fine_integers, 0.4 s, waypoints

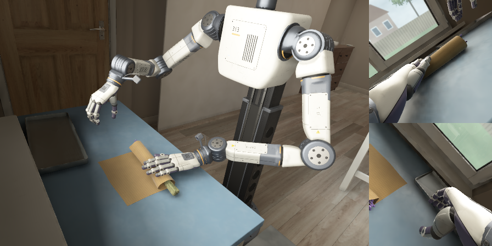R 571 -248 101, -1 0 -100, 97 24 -1, 62, tips 15 8 124, 21 85 125, 4 85 125, -13 86 121, -28 88 109. L 469 36 -28, 47 -23 -85, -83 20 -52, 29, tips 56 -104 74, 26 -142 99, 4 -153 102, -18 -141 102, -40 -124 83. Base. Camera 895 590 556, -59 -67 -45, -78 61 11
57094,-24768,10123,-19326,-24678,59,6200,1502,796,12430,2102,8488,12536,405,8504,12509,-1281,8563,12138,-2757,8790,10946,46932,3573,-2832,-17045,22319,-7127,2856,5581,-10386,7447,2640,-14180,9854,420,-15304,10233,-1788,-14071,10193,-4004,-12427,8348,0,0,0

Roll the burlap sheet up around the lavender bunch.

57118,-24766,10112,-19320,-24673,46,6194,1511,861,12409,2098,8439,12534,411,8435,12505,-1273,8499,12116,-2738,8751,10924,56500,3247,-2493,-17437,22079,-7050,2933,5579,-10407,7468,2644,-14368,9722,380,-15368,10200,-1721,-14469,9730,-3948,-12163,8572,3,-1,-1
